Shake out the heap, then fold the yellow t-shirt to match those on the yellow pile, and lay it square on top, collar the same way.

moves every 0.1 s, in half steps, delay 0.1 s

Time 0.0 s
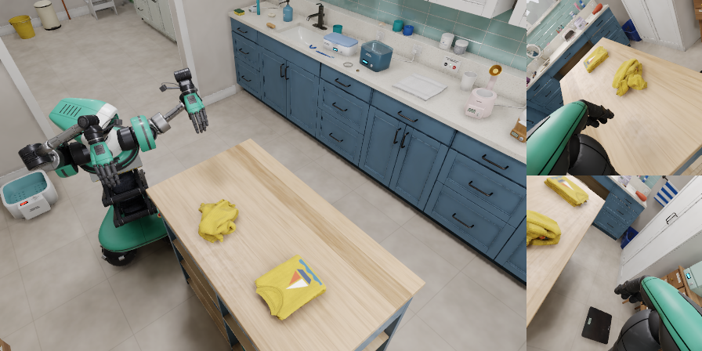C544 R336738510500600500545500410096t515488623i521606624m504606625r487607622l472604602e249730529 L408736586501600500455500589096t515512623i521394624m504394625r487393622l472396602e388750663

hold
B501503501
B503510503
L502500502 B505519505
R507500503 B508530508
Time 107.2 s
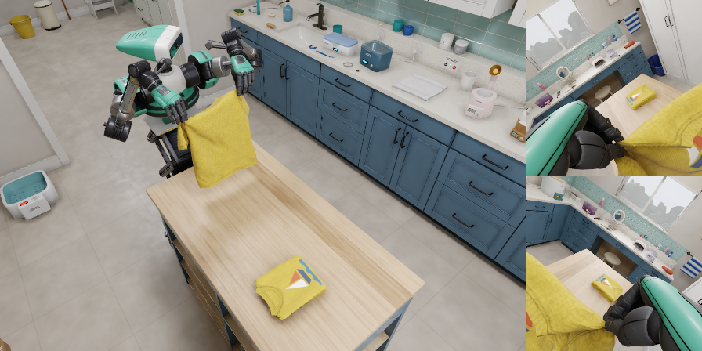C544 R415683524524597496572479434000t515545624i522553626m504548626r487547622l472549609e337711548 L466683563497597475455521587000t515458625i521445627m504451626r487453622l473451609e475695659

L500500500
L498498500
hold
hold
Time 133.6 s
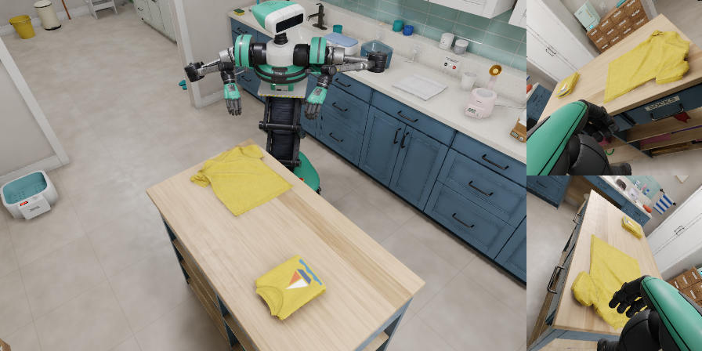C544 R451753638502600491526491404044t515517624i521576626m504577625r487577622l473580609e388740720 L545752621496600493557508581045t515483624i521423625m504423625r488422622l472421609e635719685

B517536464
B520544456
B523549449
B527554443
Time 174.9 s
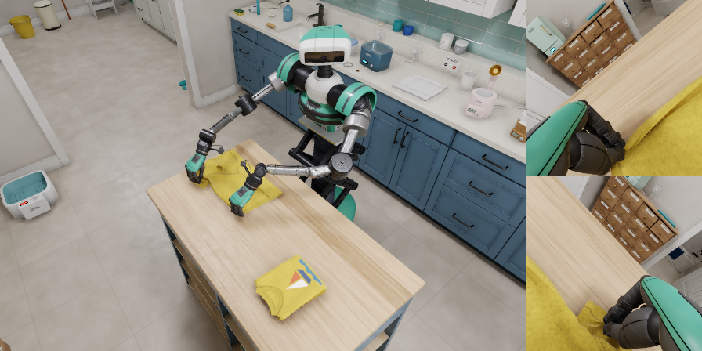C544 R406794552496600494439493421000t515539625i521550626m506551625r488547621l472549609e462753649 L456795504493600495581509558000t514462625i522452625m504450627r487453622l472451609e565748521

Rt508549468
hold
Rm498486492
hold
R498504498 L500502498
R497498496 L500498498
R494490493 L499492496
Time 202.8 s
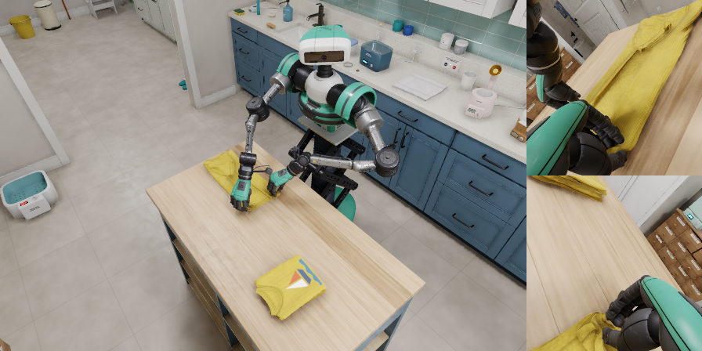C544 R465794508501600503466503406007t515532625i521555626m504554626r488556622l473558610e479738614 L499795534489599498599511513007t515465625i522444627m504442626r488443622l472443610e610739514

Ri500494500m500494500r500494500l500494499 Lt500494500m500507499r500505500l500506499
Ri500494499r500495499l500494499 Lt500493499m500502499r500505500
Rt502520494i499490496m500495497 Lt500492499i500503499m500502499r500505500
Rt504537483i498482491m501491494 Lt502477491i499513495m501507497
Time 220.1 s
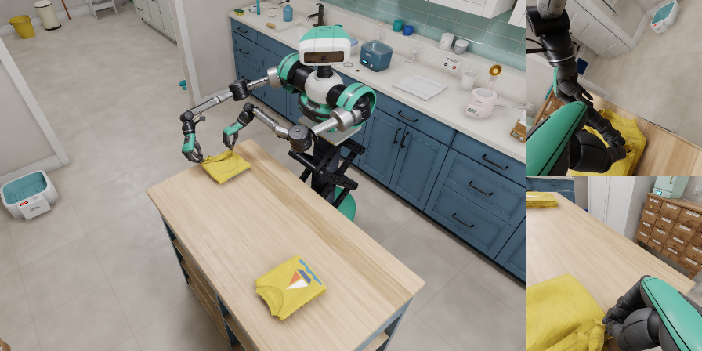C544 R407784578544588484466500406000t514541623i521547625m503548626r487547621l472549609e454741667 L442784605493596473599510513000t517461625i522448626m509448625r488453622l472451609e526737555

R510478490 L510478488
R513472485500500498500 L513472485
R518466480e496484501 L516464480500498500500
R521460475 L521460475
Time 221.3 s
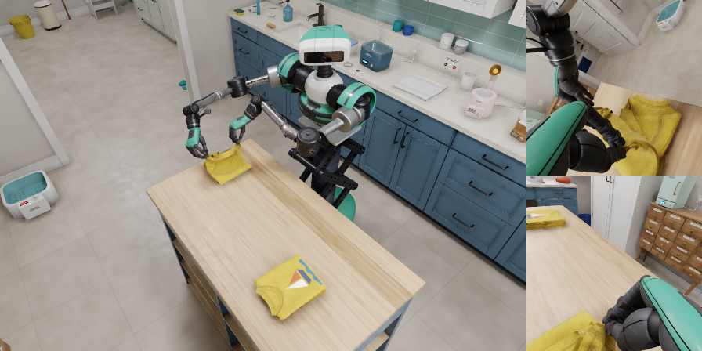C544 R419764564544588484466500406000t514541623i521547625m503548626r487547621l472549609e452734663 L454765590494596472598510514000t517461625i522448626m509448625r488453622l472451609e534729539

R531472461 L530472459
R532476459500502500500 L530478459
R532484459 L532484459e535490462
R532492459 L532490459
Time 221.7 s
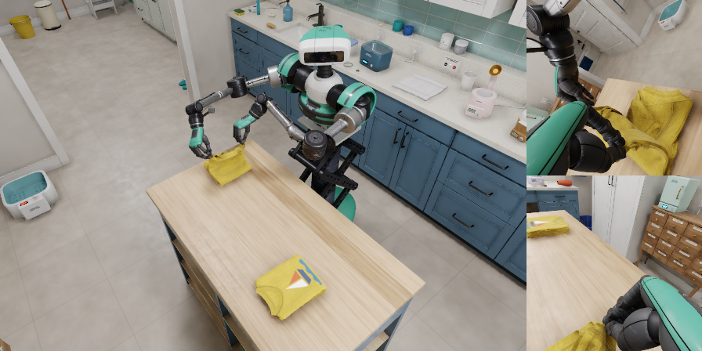C544 R425758556544588484465500406000t514541623i521547625m503548626r487547621l472549609e453732659 L461759582494596473598510514000t517461625i522448626m509448625r488453622l472451609e540728531

R532494459e501488473 L532494459
R532494457e505490473 L532496459
R527496462 L529496461
R526498468 L524498468
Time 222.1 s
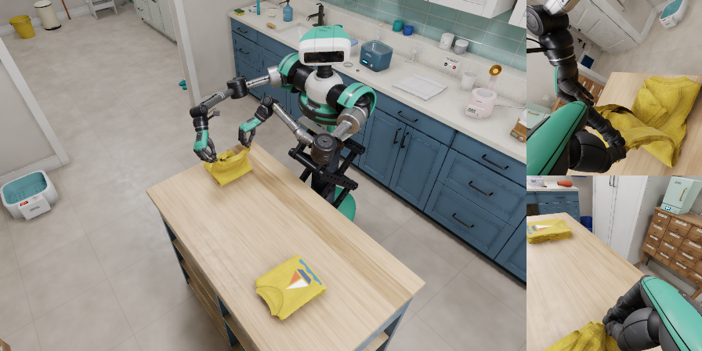C544 R432757547544588484465500406000t514541623i521547625m503548626r487547621l472549609e453730653 L467758573494596473598510514000t517461625i522448626m509448625r488453622l472451609e548727524

R518500478 L518500478
R511498485 L511498485
R505500493
L502500498
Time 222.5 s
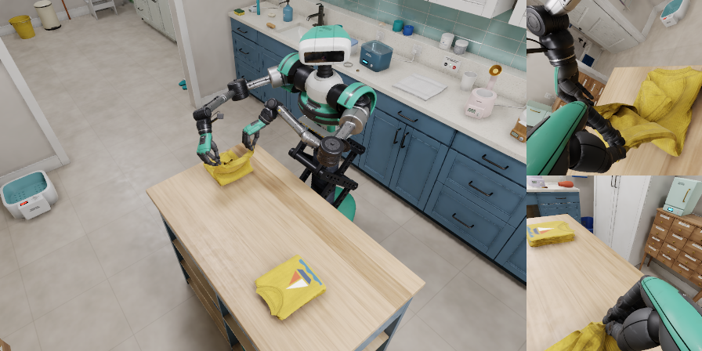C544 R436757542544588484465500406000t514541623i521547625m503548626r487547621l472549609e454730650 L471757568494596473598510514000t517461625i522448626m509448625r488453622l472451609e554728521

hold
hold
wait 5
R497496507 L497496507
R492492512 L492494512
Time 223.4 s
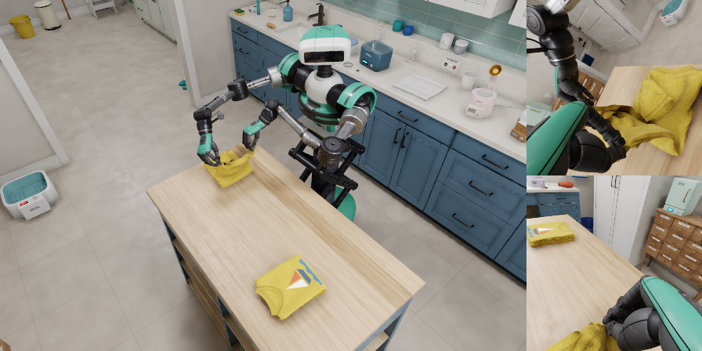C544 R436757541544588483465500406000t514541623i521547625m503548626r487547621l472549609e454730649 L471757568494596473599510514000t517461625i522448626m509448625r488453622l472451609e554728520

R486490519 L486490519
R481488526 L481488526
R474490534 L476490533
R471492539 L471492539
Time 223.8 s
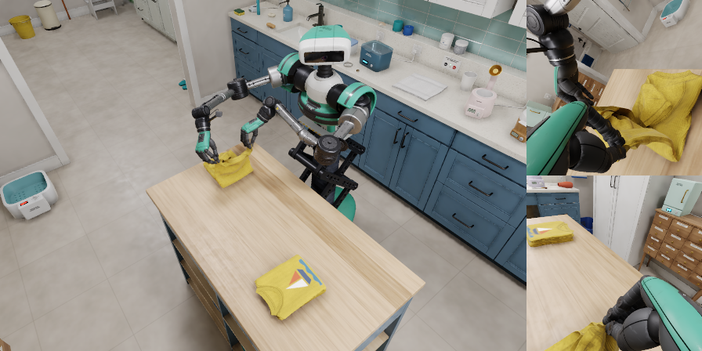C544 R434755545544588483465500406000t514541623i521547625m503548626r487547621l472549609e454730652 L469756571494596473599510514000t517461625i522448626m509448625r488453622l472451609e550727523

R472498541 L472496541
R471500539 L471500539500500502500
R473508538 L473510538e469496529
R473516536 L473518536
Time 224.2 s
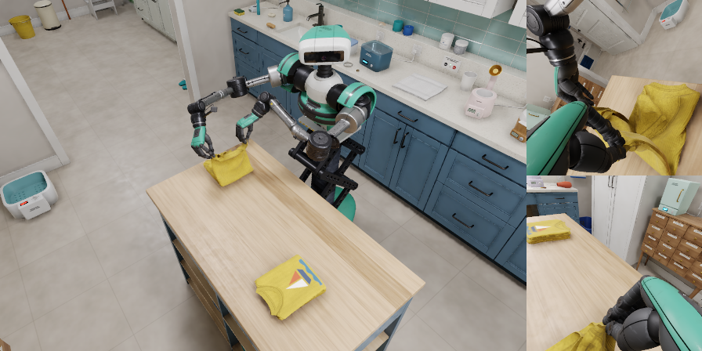C544 R428754553544588483465500406000t514541623i521547625m503548626r487547621l472549609e453730657 L463755579494596473598510514000t517461625i522448626m509448625r488453622l472451609e542726529

R473528536 L473526536
R474534534e498506521 L474532534
R478538533 L476538532
R479536529 L479538529
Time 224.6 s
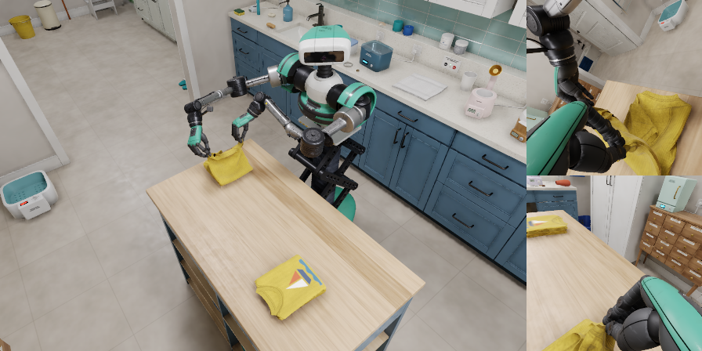C544 R422760560544588483465500406000t514541623i521547625m503548626r487547621l472549609e452732661 L457760586494596473598510514000t517461625i522448626m509448625r488453622l472451609e536727535

R481538526 L483538526
R482540524 L482538524
R484542522 L484542522
R486544519 L486544519
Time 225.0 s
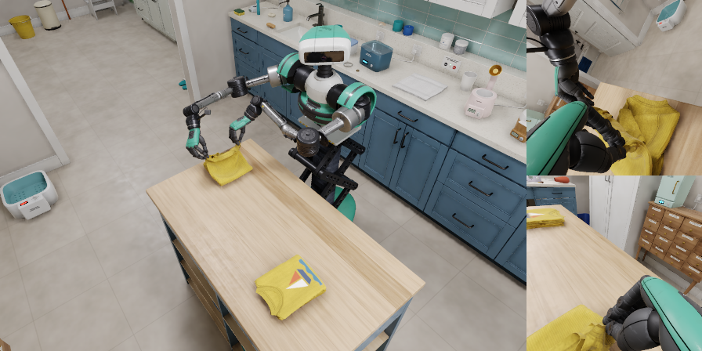C544 R418767566544588483465500406000t514541623i521547625m503548626r487547621l472549609e453735664 L453768592494596473598510514000t517461625i522448626m509448625r488453622l472451609e533731541

R489540517 L489540517
R492534512 L490534512
R494524509 L495526507500500500500
R497518505 L497518505e497502505
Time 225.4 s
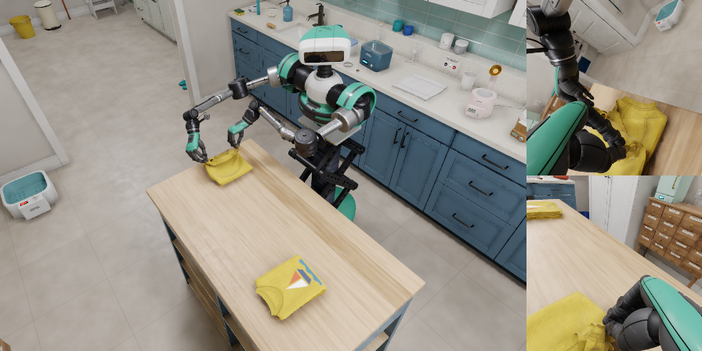C544 R415776569544588483465500406000t514541623i521547625m503548626r487547621l472549609e453738666 L450776595494596472598511514000t517461625i522448626m509448625r488453622l472451609e531734544

R498510502 L499508504
L500502502
hold
hold
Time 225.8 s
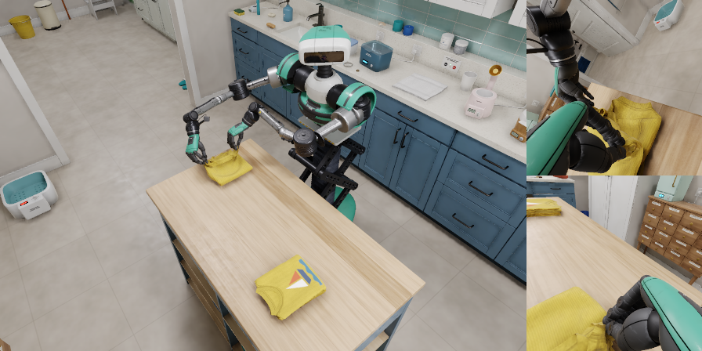C544 R415779570544588483465500406000t514541623i521547625m503548626r487547621l472549609e454739666 L450779596494596473598510514000t517461625i522448626m509448625r488453622l472451609e531735545

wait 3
R499502504 L498504500
R495508507 L498508502
R494514511 L499514504
R493516514 L497516505
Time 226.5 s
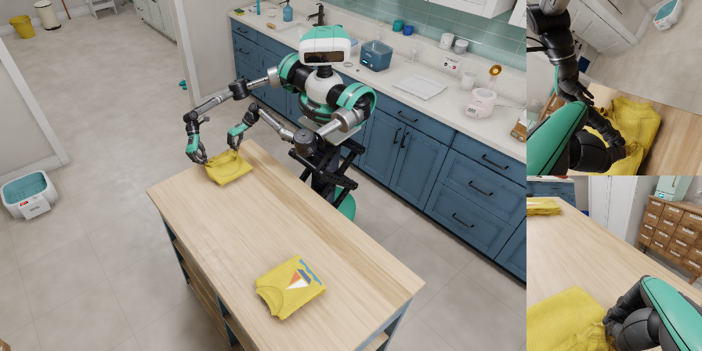C544 R414779570544588483465500406000t514541623i521547625m503548626r487547621l472549609e454740666 L450780596494596473598510514000t517461625i522448626m509448625r488453622l472451609e531735545

R491518516 L495516505
R493516514 L497514505
R494514511 L497512505
R494510509 L498512502
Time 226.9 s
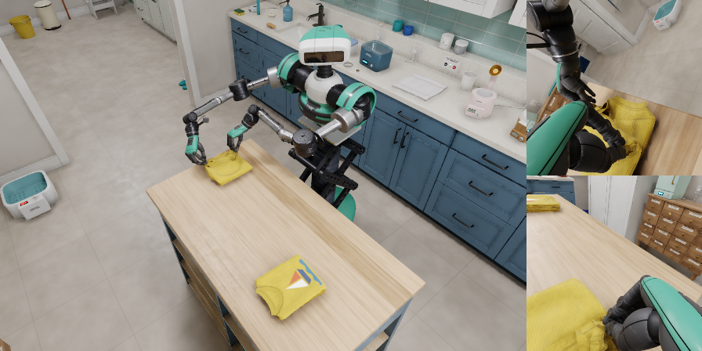C544 R413783573544588483465500406000t514541623i521547625m503548626r487547621l472549609e454741667 L449783597494596473598510514000t517461625i522448626m509448625r488453622l472451609e530737547

hold
R498502502
hold
hold
Rt508541475i496476486m502486491l500501501 Lt506453470i496529484m496513493
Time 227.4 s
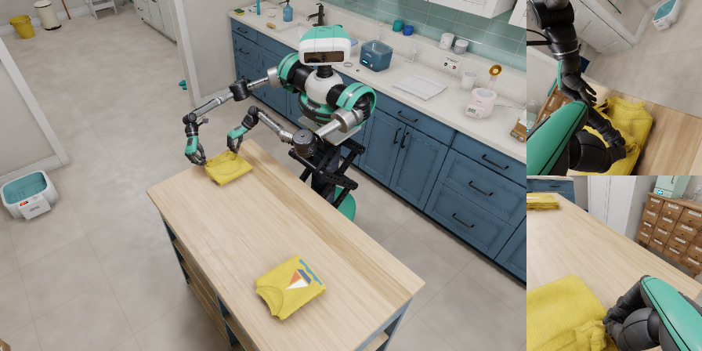C544 R412784574544588483465500406000t514541623i521547625m503548626r487547621l472549609e454741667 L449785597494596473598510514000t517461625i522448626m509448625r488453622l472451609e530738547

Rt505527486i498490494m501495495r499506501l498506501 Lt503468483i498517492m496506496r499494500l499494501
Rt502502498i500507499m500510498r500515501l499515501 Lt500495496i499498498m498493499r500489500l499486501
Rt502485502i501517501m501512499r500518500l500518501 Lt500512500i501486500m501485501r500485500l500482501
Rt504482503i502517501m502515500r501512500l501511500 Lt500515500i503486499m500486501r501491499l501488500
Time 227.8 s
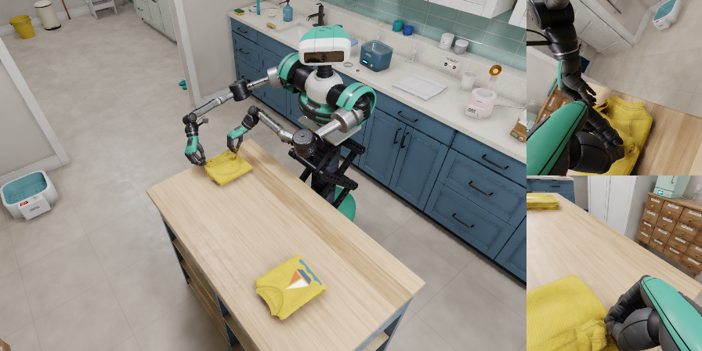C544 R412784574544588483465500406000t512543622i519551625m503553625r487554622l471556610e454742667 L449785597494596473598510514000t515459624i518445626m504446624r487447622l472444610e530738547

Rt502484502i501513500r500506500l501506499 Lt500515501i502489499r500491500l501493499
Rt500495500i500504500m500505500r500502500 Lt500505500i501498499m500497500
Li500501500m501500500
Rt500501500 Lm500501500
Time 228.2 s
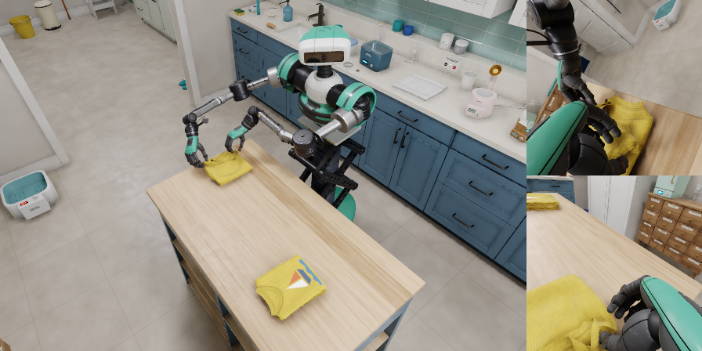C544 R412784574544588483465500406027t515526624i522568625m505567625r487566622l472568610e454742667 L449785597494596473598510514026t515474624i522432625m504433625r488434621l472431609e530738547

Rt500501500i500499500m500499500
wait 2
R495488503 L499486506
R489474506 L500472510
R482456512500498502500 L499454516502498500500
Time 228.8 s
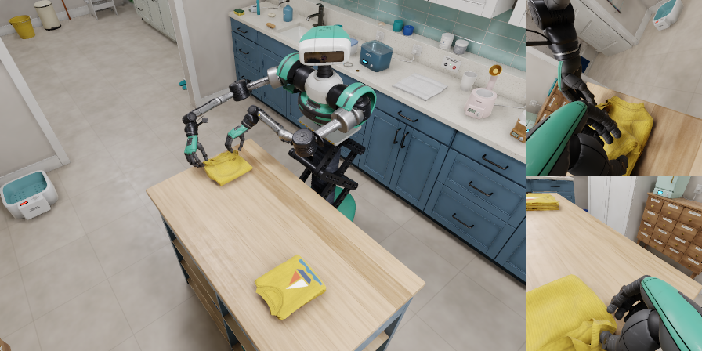C544 R411783575544588483465500406024t515527624i521567625m504566625r487567622l472569609e454741667 L448783598494596473598510514024t515473624i521433625m504434625r487433622l472431609e530737547

R477446517503498504500 L502444522502496500500
R475440519504498509500e490464502 L505438525506492501500e484466513
R477440519505496513500e491462506 L508440527511486502500e484448511
R479440519505494515500 L512440528511484504500e486434509
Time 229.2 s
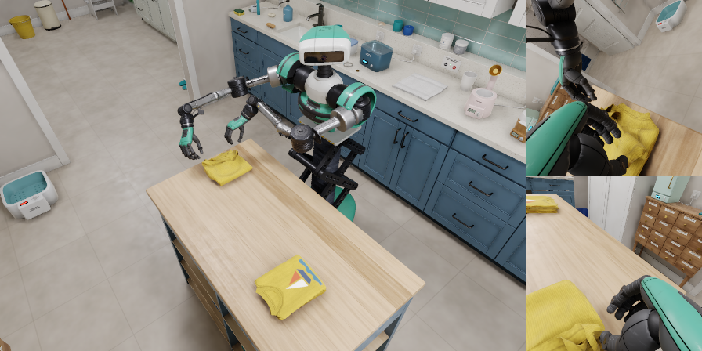C544 R406772578541590485466500406024t515527624i521567625m504566625r487567622l472569609e453736667 L449772602494597476598510518024t515473624i521433625m504434625r487433622l472431609e528733550

R479442519506494517500 L514444528511484502500e488432511
R481450518505496515500 L515454523511486502500e492444510
R486464513504496509500 L512464520508490500500e495464507
R493482507503498504500 L508480511
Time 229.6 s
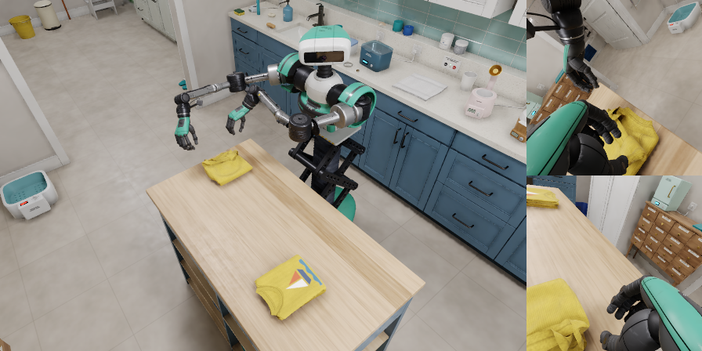C544 R402762582531595490469500405024t515527624i521567625m504566625r487567622l472569609e451730668 L451762608495598483595510530024t515473624i521433625m504434625r487433622l472431609e525720552

hold
hold
L500500500
R502498500
B499496500
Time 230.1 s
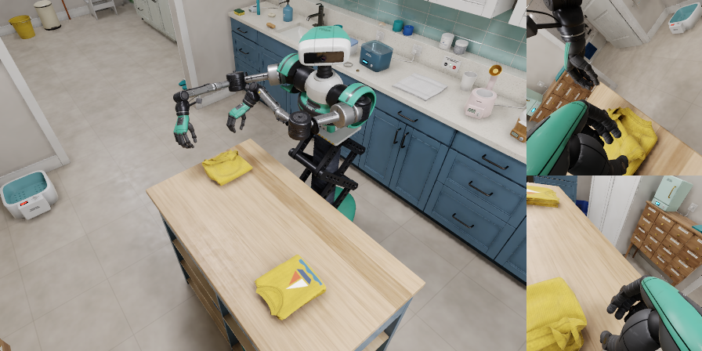C544 R401760582530595491470501405024t515527624i521567625m504566625r487567622l472569609e451728668 L452760609495599484595510531024t515473624i521433625m504434625r487433622l472431609e525718552

B498488500
B497479500
B497471499
R495502507498500500500 B496464499
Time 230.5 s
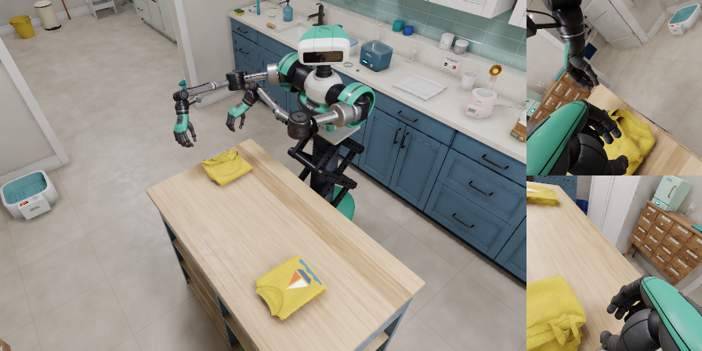C544 R400760585530595491470501405024t515527624i521567625m504566625r487567622l472569609e449728671 L450760612495599484595510531024t515473624i521433625m504434625r487433622l472431609e523718556

B495458499
B494453499
B494449499
B494447499
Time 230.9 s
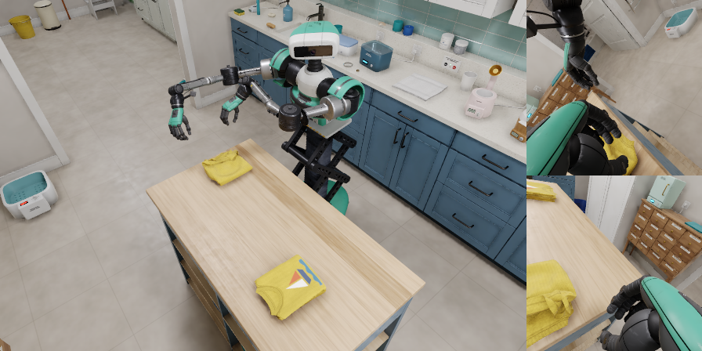C544 R390760601530595491470500405024t515527624i521567625m504566625r487567622l472569609e440729686 L441760627495599484595510530024t515473624i521433625m504434625r487433622l472431609e514718570

B494446499
B494446499
B494448499
B494451499
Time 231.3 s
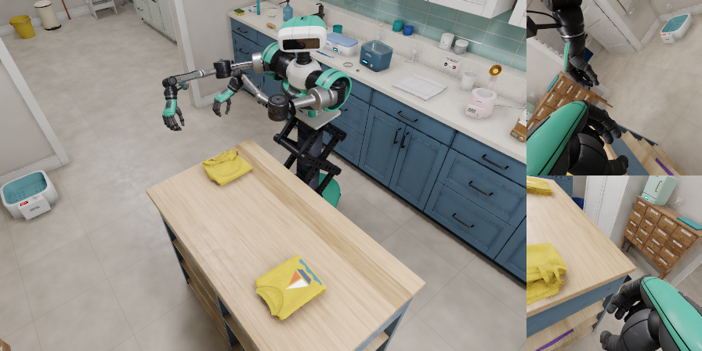C544 R378760620530595490470500405024t515527624i521567625m504566625r487567622l472569609e429729706 L429760647495598483595510530024t515473624i521433625m504434625r487433622l472431609e502718589

B494456499
B495462499
B496469499
B498477499
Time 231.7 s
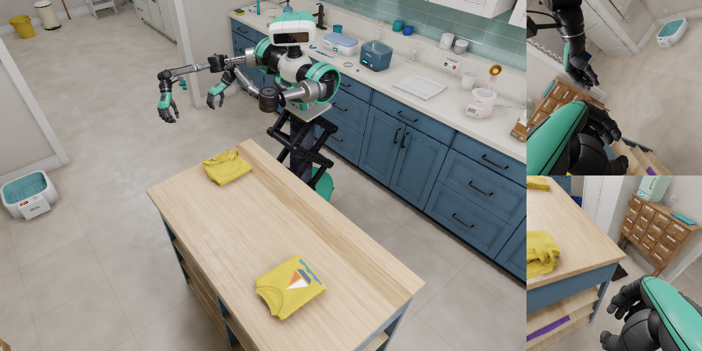C544 R369760637530595490469500405024t515527624i521567625m504566625r487567622l472569609e420729722 L420760663495598483595510530024t515473624i521433625m504434625r487433622l472431609e493718606

B499485500
hold
B499496504
B500494510
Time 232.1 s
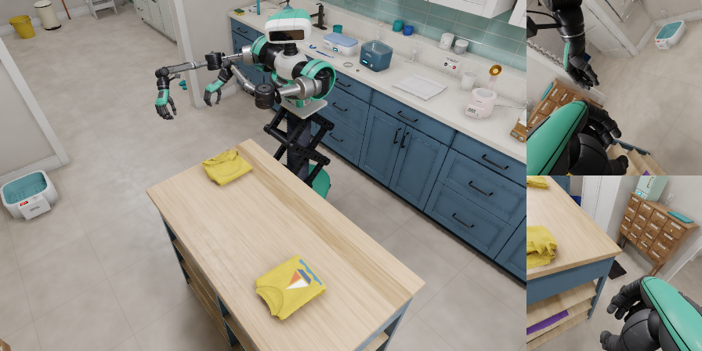C544 R365761643530595490469500405024t515527624i521567625m504566625r487567622l472569609e416729728 L416760669495598483595510530024t515473624i521433625m504434625r487433622l472431609e489718612

B500488519
B501483527
B500477534
B501473542
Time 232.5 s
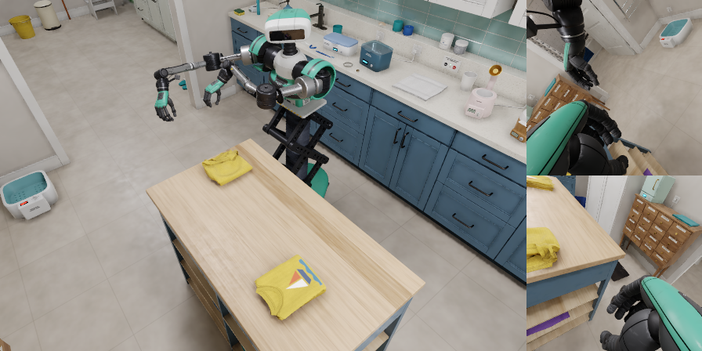C544 R366760638530595492474500403024t515527624i521567625m504566625r487567622l472569609e412729726 L415760666496599483593510534024t515473624i521433625m504434625r487433622l472431609e490718613

B501469549
B502465556
B502461562
B503458568
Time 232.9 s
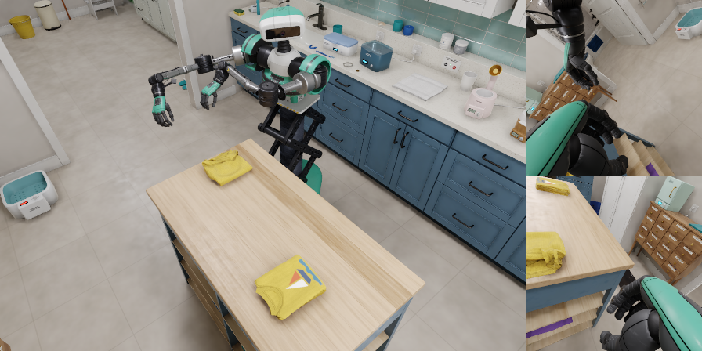C544 R366760626531595496487500401024t515527624i521567625m504566625r487567622l472569609e400729719 L412760661498599483588510546024t515473624i521433625m504434625r487433622l472431609e493718618

B503455572
B503452576
B504449581
B504447584
